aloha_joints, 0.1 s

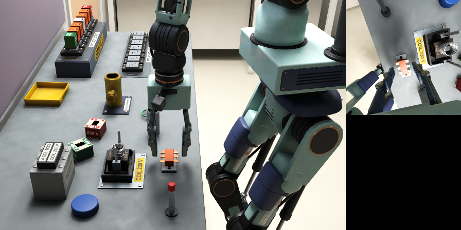R joints -17 37 11 127 -22 18 -30, 360 172 839, 0 0 -100, 98 -20 0, 60. Torso joints 399. Base. Camera 527 1031 1451, -17 -84 -51, -98 20 0
[-0.300, 0.641, 0.201, 2.220, -0.393, 0.317, -0.532, 0.43, 0.399, 0.000, 0.000, 0.000]

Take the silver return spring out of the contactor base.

[-0.216, 0.535, 0.289, 2.203, -0.341, 0.449, -0.593, 0.39, 0.399, 0.000, 0.000, 0.000]
